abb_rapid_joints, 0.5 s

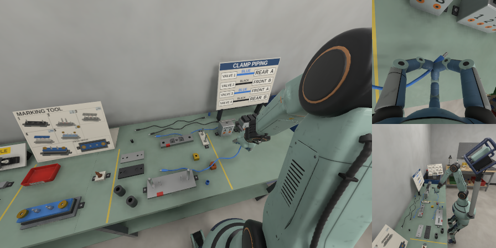R joints 29 14 134 88 1 -7, 381 -233 88, 37 -25 -89, -36 -92 11, 2, tips 0 -9 133, 5 3 129, -8 7 134. Torso joints 298. Base. Head -15 45. Camera 49 189 673, 68 -18 -71, -26 -97 0
MoveAbsJ [29.5,14.3,133.8,88.3,0.5,-6.8], vmax, fine, tool0;
g_MoveTo 1.6;
Set_thumb [0.0,-9.2,133.4];
Set_index [5.4,3.4,128.8];
Set_middle [-8.0,7.3,134.0];
Set_torso [298.5];
Set_base [0.0,0.0,0.0];
Set_head [-14.9,45.0];

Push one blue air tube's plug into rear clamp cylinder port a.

MoveAbsJ [48.0,23.1,121.8,81.9,15.7,-22.9], vmax, fine, tool0;
g_MoveTo 0.0;
Set_thumb [0.0,-1.7,127.9];
Set_index [1.9,0.9,127.3];
Set_middle [2.0,-0.8,126.0];
Set_base [0.0,-0.2,0.0];
